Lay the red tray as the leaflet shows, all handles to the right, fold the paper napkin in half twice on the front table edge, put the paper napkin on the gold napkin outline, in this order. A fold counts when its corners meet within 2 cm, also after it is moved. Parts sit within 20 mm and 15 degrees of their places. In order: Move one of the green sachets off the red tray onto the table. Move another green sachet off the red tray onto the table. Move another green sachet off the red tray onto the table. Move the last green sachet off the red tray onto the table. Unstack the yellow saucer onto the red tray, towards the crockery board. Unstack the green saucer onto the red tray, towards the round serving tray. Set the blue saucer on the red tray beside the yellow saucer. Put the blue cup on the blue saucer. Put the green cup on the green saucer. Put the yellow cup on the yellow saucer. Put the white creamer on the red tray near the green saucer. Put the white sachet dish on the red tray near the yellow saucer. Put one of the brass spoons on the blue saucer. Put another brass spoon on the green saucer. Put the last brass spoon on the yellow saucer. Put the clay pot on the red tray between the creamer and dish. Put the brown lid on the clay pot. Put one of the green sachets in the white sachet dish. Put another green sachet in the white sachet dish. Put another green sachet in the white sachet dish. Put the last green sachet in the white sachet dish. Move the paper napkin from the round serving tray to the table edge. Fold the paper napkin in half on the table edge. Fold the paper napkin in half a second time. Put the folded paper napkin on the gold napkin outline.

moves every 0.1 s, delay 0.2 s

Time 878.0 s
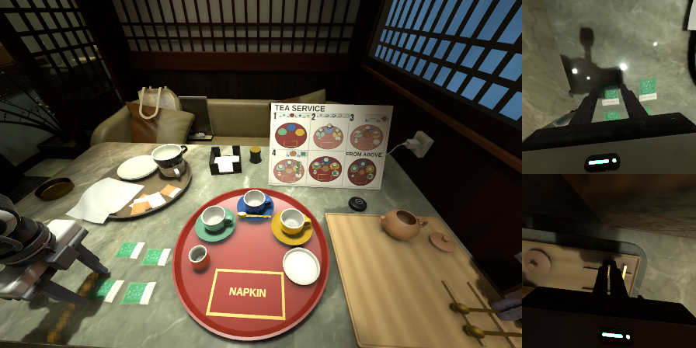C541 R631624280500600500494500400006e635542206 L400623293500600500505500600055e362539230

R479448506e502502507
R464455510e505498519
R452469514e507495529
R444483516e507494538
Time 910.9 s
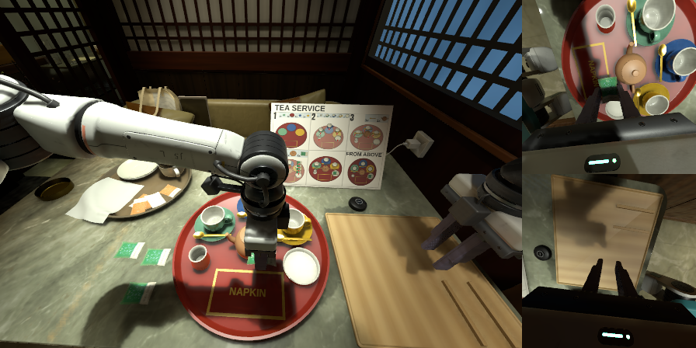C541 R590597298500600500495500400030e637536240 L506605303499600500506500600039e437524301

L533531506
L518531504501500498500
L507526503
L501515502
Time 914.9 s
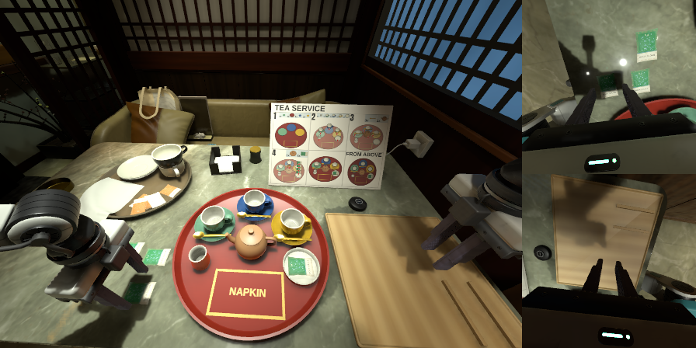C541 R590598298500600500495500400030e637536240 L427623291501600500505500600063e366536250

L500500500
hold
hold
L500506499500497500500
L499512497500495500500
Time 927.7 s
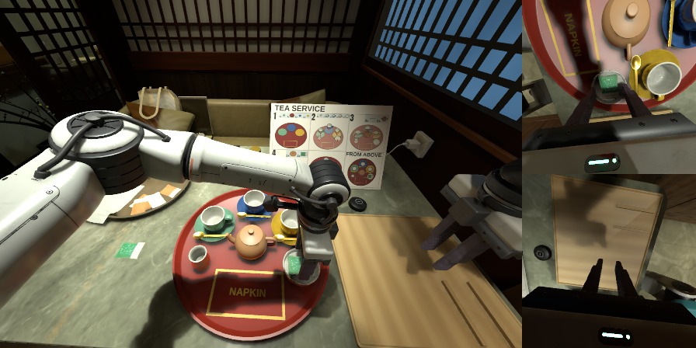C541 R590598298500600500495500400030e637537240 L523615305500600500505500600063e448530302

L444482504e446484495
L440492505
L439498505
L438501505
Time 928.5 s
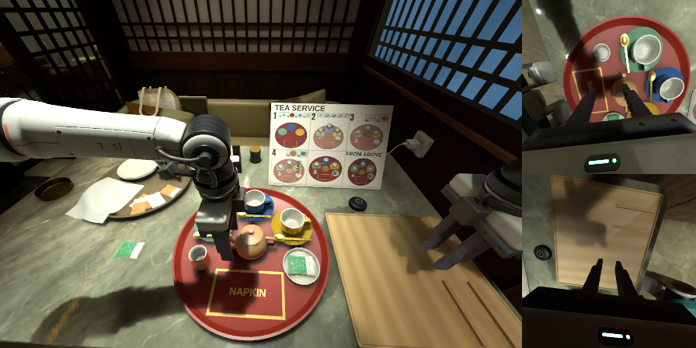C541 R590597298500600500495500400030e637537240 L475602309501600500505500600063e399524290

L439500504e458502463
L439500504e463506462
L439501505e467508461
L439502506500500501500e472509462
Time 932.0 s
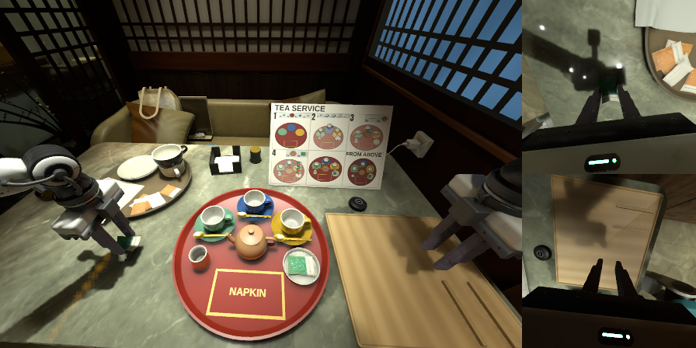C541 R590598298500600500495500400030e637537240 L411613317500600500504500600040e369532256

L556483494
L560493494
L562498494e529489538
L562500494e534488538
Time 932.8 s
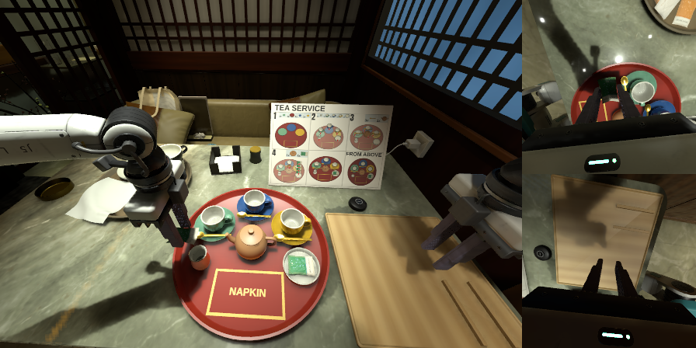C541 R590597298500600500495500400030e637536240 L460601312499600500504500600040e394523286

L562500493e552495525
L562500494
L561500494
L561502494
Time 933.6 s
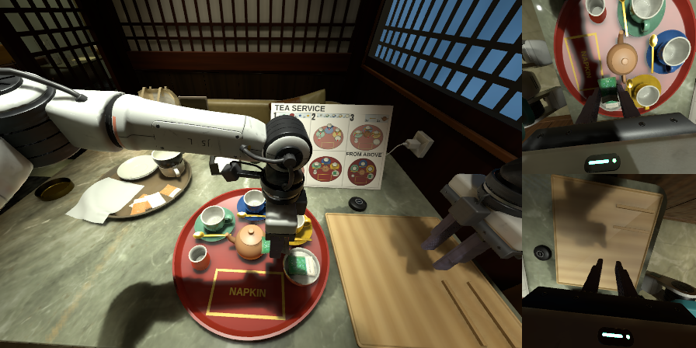C541 R590598298500600500495500400030e637536240 L514603306499600499504501600040e443525301

L516533500
L506526501
L501515501
hold
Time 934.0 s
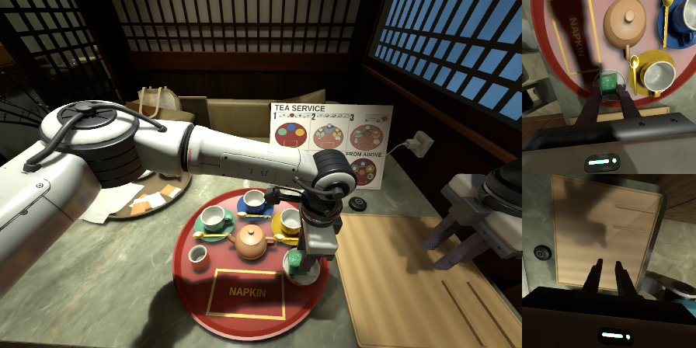C541 R590598298500600500495500400030e637536240 L526617305500600499505501600040e453533301

hold
L499500500
hold
hold
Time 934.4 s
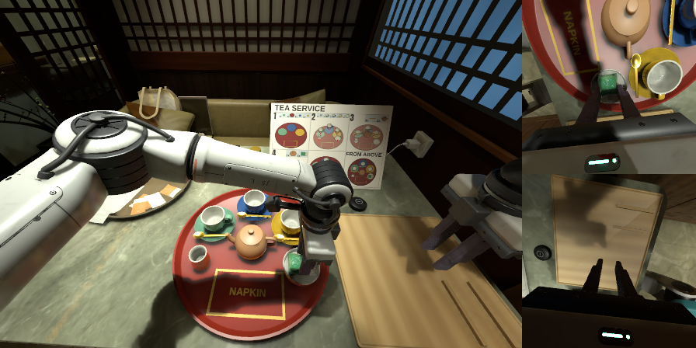C541 R590598298500600500495500400030e637537240 L526619305500600500505500600040e453534301

L500506500
L500511500500500500516
L500508500
hold
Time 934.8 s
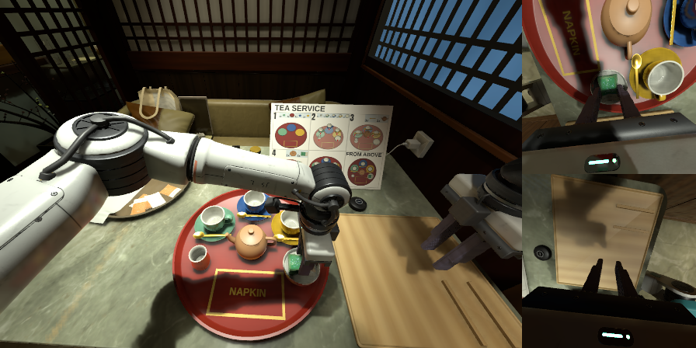C541 R590598298500600500495500400030e637537240 L526622305500600500505500600040e453535301

L500500500
L500497500
L498485500
L494471501
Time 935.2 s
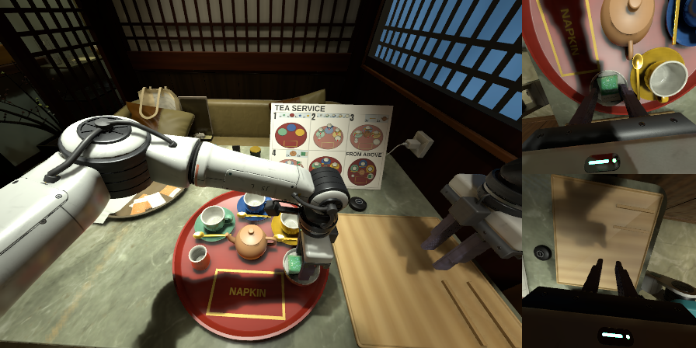C541 R590598298500600500495500400030e637537240 L526622305500600500505500600056e453535301

L481463502
L467461502e465473500
L453471503
L445484504
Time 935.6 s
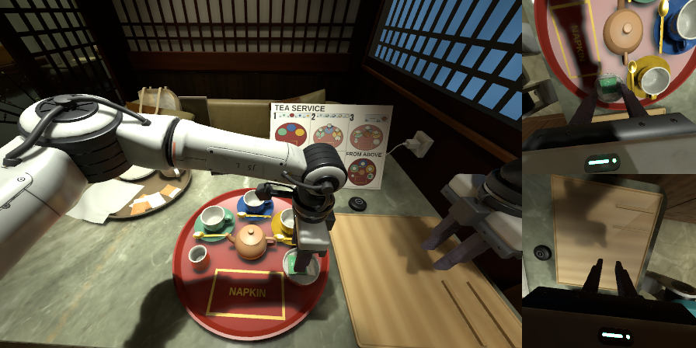C541 R590598298500600500495500400030e637537240 L517607306501600500505500600056e443526301

L441494504
L440498505
L440500505
L440501504
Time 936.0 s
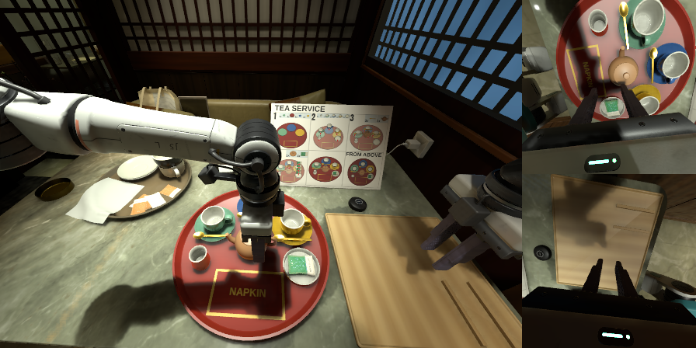C541 R590598298500600500495500400030e637537240 L492603308501600500505500600056e418523298

L440501504e451500475
L441500505
L442501505
L443501505
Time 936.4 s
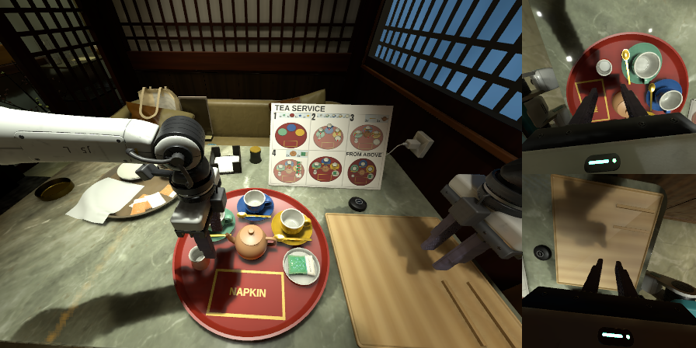C541 R590598298500600500495500400030e637537240 L466603310501600500505500600056e395524287

L449502503
L457503503
L468504503
L479505502e491501488
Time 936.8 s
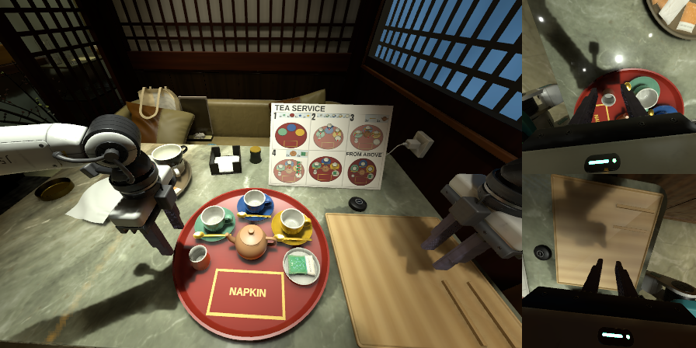C541 R590598298500600500495500400030e637537240 L443604312501600500505500600056e379527272

L490503501
hold
L500500500
hold
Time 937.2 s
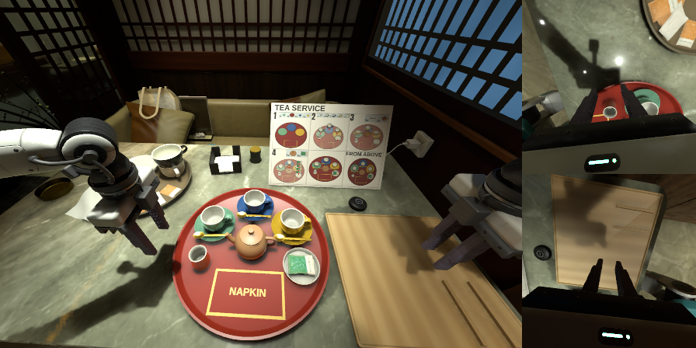C541 R590597298500600500495500400030e637536240 L438605312500600500505500600056e376527269

B499500501
B492500509
L500500500 B479500523
B465499538
R499499499 L499499498 B453498550
L499499498 B445497559
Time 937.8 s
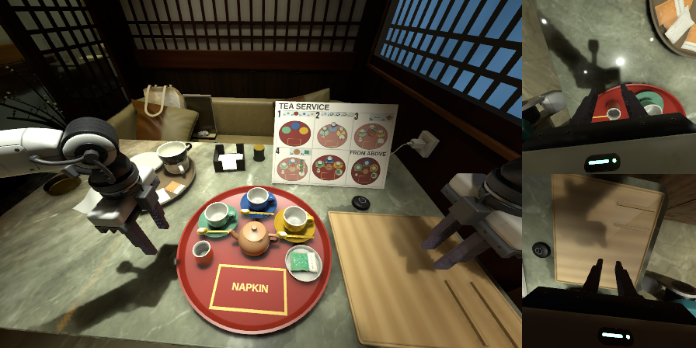C542 R590598298500600500495500400030e636536240 L437605312500600499505501600056e376527264

B442496564
B442496564
B447497559
B455498550
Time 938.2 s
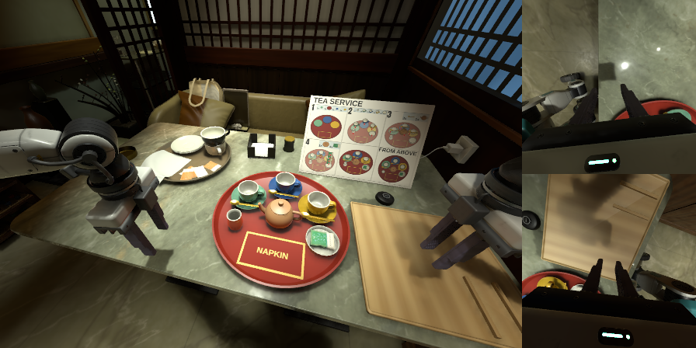C541 R590597298500600500495500400030e636536241 L437605312500600500505500600056e375527263

B466499538
B480499523
R501500501 L501501502 B494499509
R501501501 B501500505
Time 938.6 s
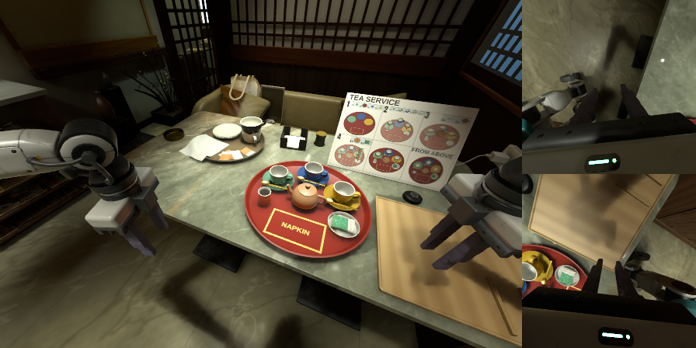C541 R589597299500600500495500400030e637537241 L437605312500600500505500600056e376528268

B502500512
B500500522
B499500531
B499501538
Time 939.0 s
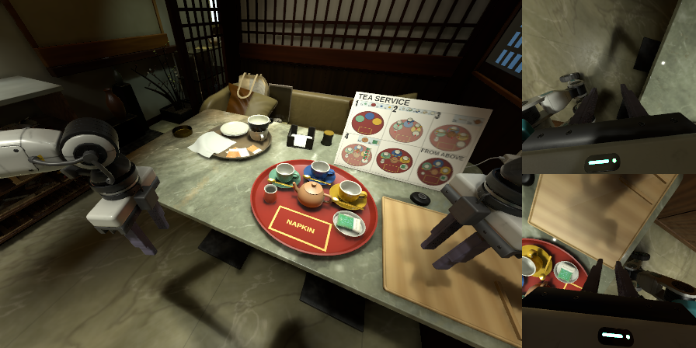C541 R590597298500600500495500400030e636536241 L437605312500600500505500600056e376527268

B500500546
R499500501 B500500553
L500500499 B500500559
L499500499 B500500564
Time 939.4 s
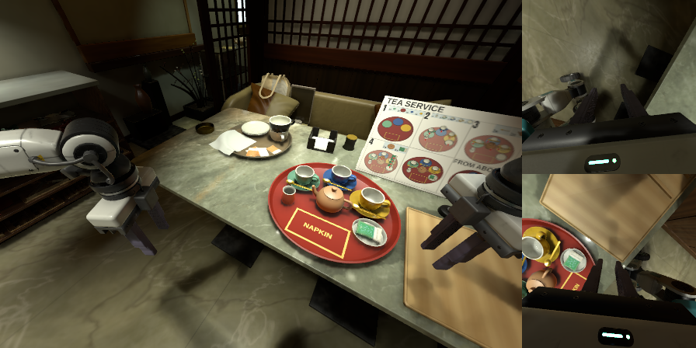C541 R590597298500600500495500400030e636536243 L437605312500600500505500600056e375527266

B500500568
B500500572
B500500576
B500500579
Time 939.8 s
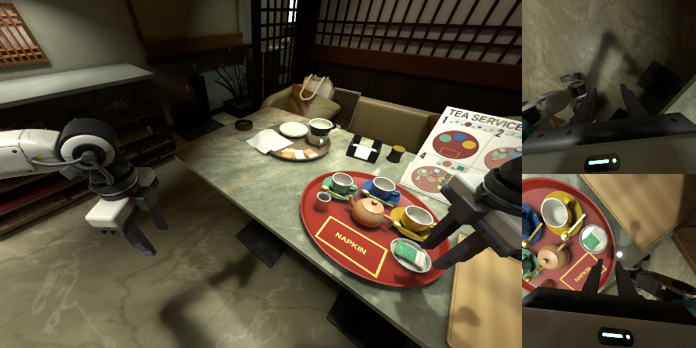C541 R589598298500600500495500400030e636536245 L437605312500600500505500600056e375527265

B500500580
B500500581
B500500580
B500500579
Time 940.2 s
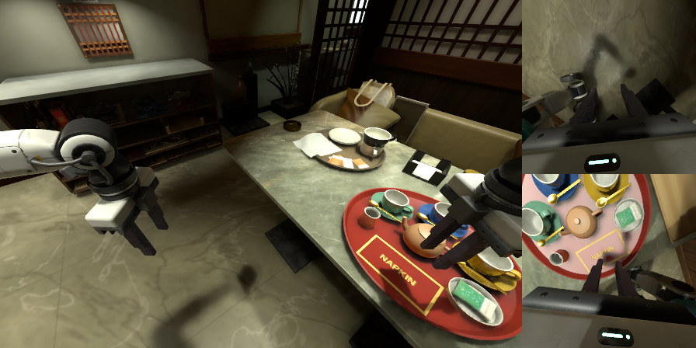C541 R589598298500600500495500400030e636536245 L437605312500600500505500600056e375527265

B500500577
B500500574
B500500570
B500500565
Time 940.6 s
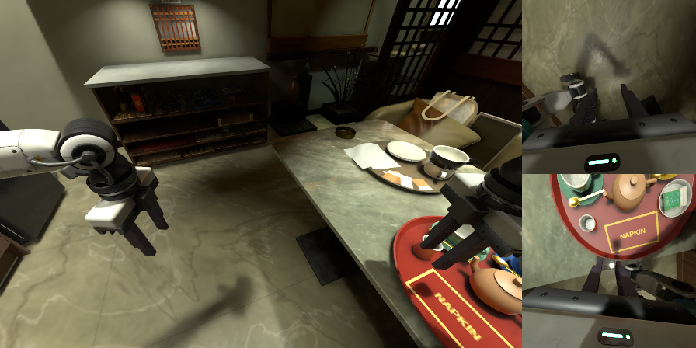C541 R589598298500600500495500400030e636536244 L437605312500600500505500600056e375528265

B500500560
B500500554
B500500547
B500500539
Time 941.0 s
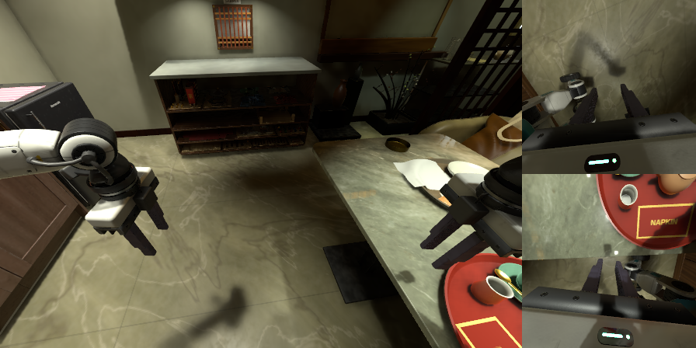C541 R589598298500600500495500400030e636536243 L437605312500600500505500600056e375528266

B500500532
L501500501 B500500524
R501500499 B500500516
B500500508
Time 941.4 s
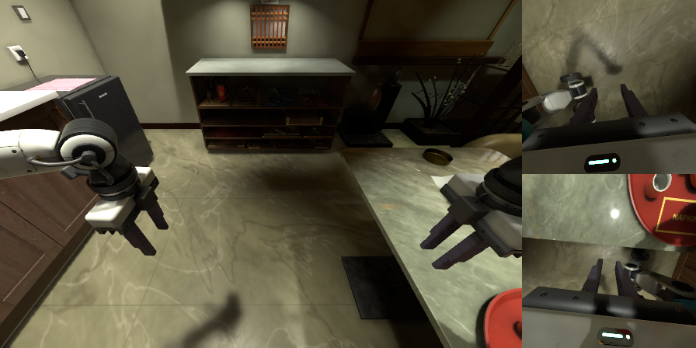C541 R589597298500600500495500400030e636536242 L437605312500600500505500600056e376527268

B503500502
B510500499
B520500499
B530500500
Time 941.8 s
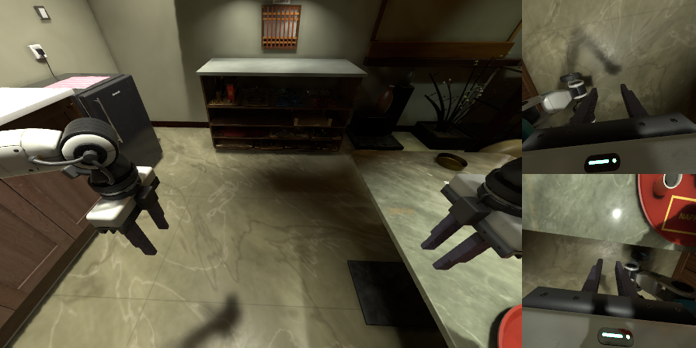C541 R590597298500600500495500400030e637537241 L437605312500600500505500600056e376528270

R500500501 B539500500
B547500500
B553500500
B558500500
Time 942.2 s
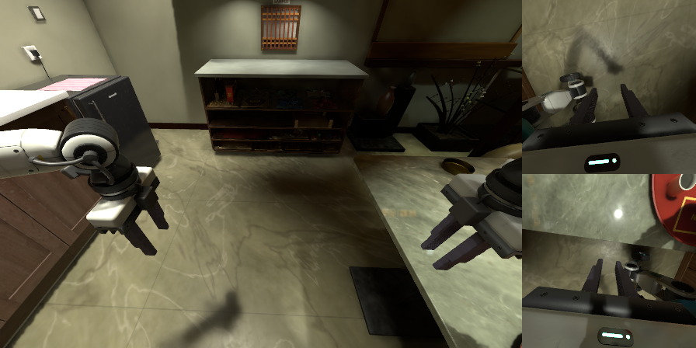C541 R590597298500600500495500400030e637537243 L437605312500600500505500600056e376528272

B562500499
B566500499
B567500499
B567500500
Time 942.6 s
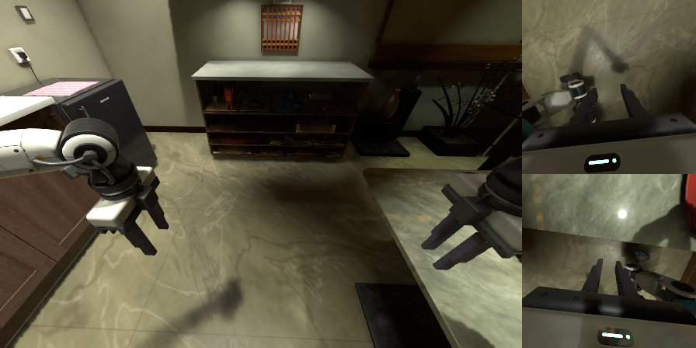C541 R590597298500600500495500400030e637537244 L437605312500600500505500600056e376527273

B566500500
B563500500
B559500499
B553500499
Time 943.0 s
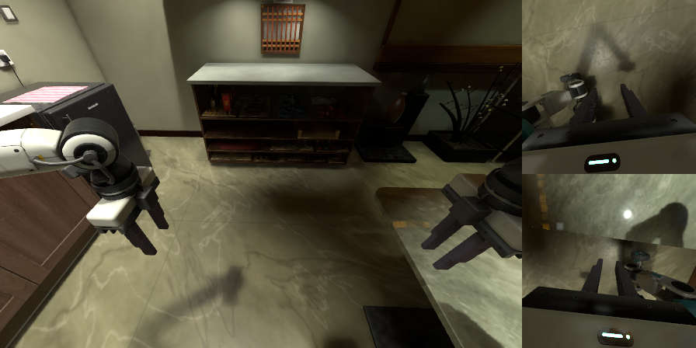C541 R590597298500600500495500400030e637536243 L437605312500600500505500600056e376527272

B547500500
B540500500
B532500500
B522500500
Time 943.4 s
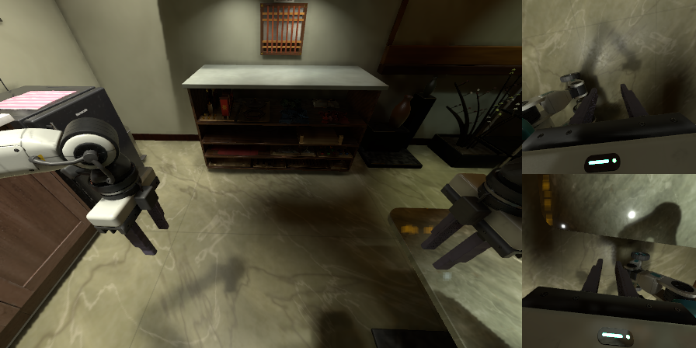C541 R590597298500600500495500400030e637536242 L437605312500600500505500600056e376527271

L501499499 B513500500
B504500499
B500500495
B499500489
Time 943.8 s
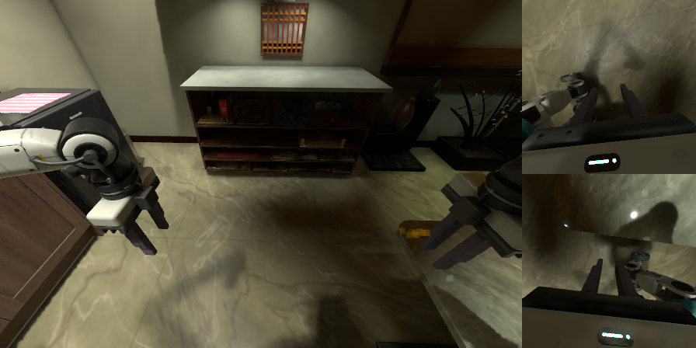C541 R590597298500600500495500400030e637536240 L438605312500600500505500600056e377527269

B500500483
B501500476
B501500470
R501500500 B500500464
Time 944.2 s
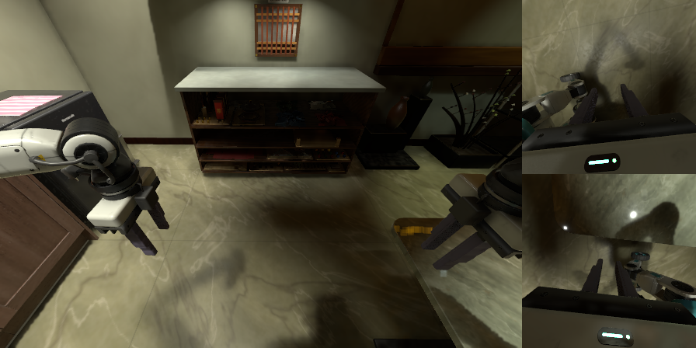C541 R590597298500600500495500400030e637536239 L438605312500600500505500600056e377527271

R501500499 B500500458
B500500452
L501500501 B500500447
B500500442
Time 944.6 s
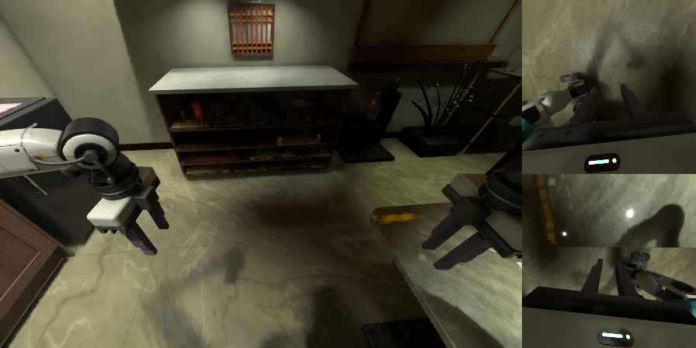C541 R590597298500600500495500400030e637537237 L438605312500600500505500600056e378527272

B500500437
L500500500500501500500 B500500433
B500500430
B500500426
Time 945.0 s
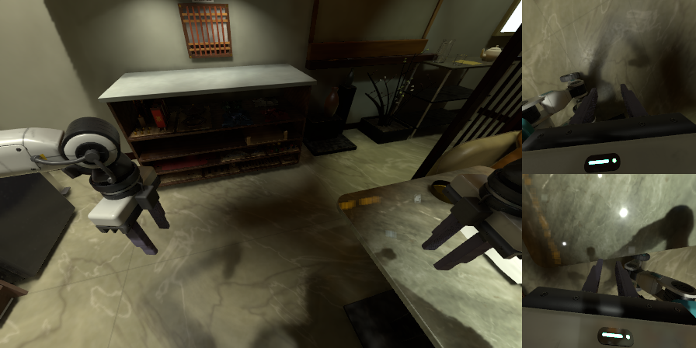C541 R590597298500600500495500400030e637537236 L438605312500600500505500600056e378527273

B500500423
R501500499 B500500421
B500500420
R500500500 B500500418
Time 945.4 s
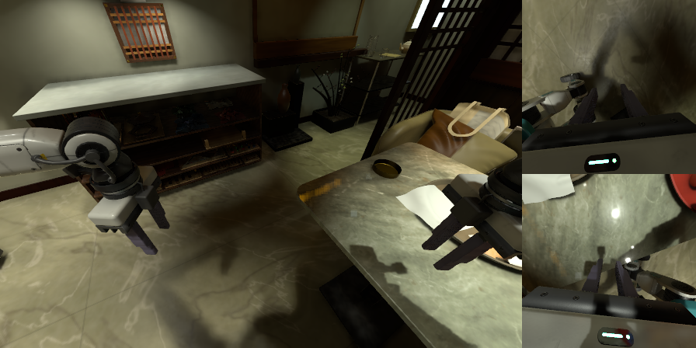C541 R590597298500600500495500400030e638537235 L438605312500600500505500600056e379527273

B500500417
B500500417
B500500418
B500500418
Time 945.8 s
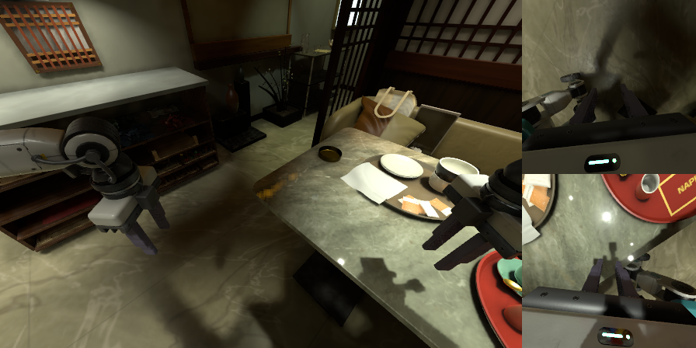C541 R590597298500600500495500400030e638537235 L438605312500600500505500600056e379527273

B500500419
B500500421
B500500424
B500500427
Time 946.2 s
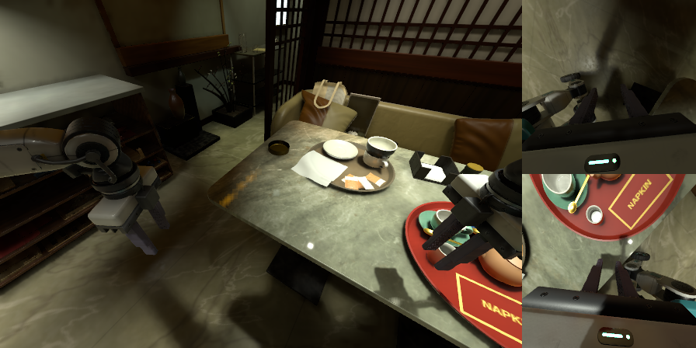C541 R590597298500600500495500400030e637537235 L438605312500600500505500600056e379527273

B500500430
B500500434
B500500439
B500500443
